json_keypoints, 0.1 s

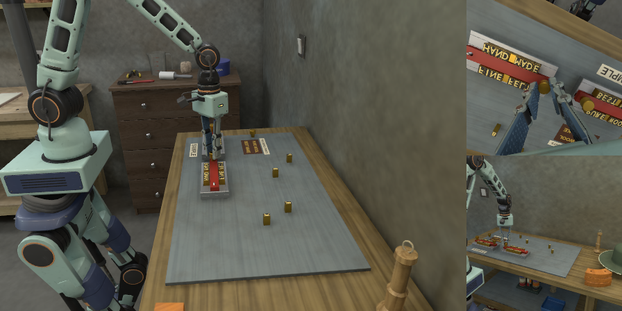R 446 8 79, 0 0 -100, -62 78 0, 22. Base. Camera 460 -929 517, 5 90 -44, 100 -7 -3
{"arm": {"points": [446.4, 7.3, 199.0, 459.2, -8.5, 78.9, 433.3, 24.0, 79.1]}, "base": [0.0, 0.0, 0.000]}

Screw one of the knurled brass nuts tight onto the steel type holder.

{"arm": {"points": [446.4, 7.3, 198.0, 456.1, -5.1, 77.9, 436.3, 20.6, 78.1]}, "base": [0.0, -0.1, 0.000]}
